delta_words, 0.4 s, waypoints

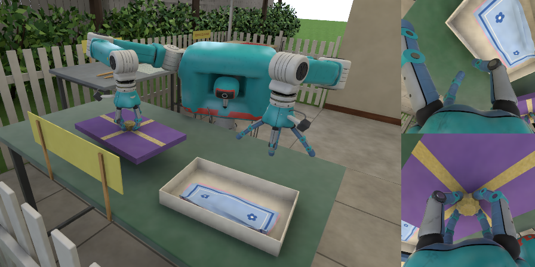R -225 378 801, 0 100 0, 53 0 85, 32, tips 0 -21 123, 22 0 122, 0 24 122, -24 0 123. L 209 336 606, 0 100 -1, -41 -1 -91, 23, tips 0 18 123, 96 0 109, 0 -18 123, -96 0 108. Base. Camera 1284, 2 44 90, 100 -5 0

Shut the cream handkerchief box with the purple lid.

R right 56 up 4 near 26 cw 2 close 15t500526484i465500476m500464476r537500475 L right 0 open 1t500500500i501500500m500500500r500500500
